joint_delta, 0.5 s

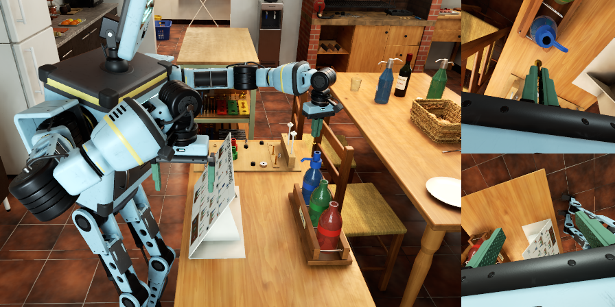R joints 114 53 -72 103 104 -115 -56, 420 -298 444, 0 -1 -100, -94 -34 0, 110. L joints 102 32 -76 48 81 -100 -33, 618 351 315, 0 0 -100, -75 -67 0, 4. Torso joints 499. Base. Camera 771 -914 941, -31 81 -50, 93 37 2

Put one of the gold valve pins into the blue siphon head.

R500501500500500500500500 L502426498407484519486496 B500500500
